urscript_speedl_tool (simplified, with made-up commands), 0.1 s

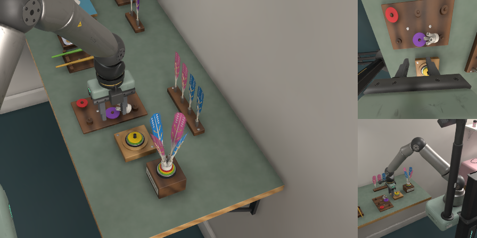R -124 973 847, 0 100 0, 91 0 42, 45. Camera 1873, 4 76 65, 100 -5 0

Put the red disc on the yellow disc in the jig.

speedl(in_tool([0.201, -0.097, -0.002, 0.00, 0.00, 0.00]), a=5)
rq_move(150)
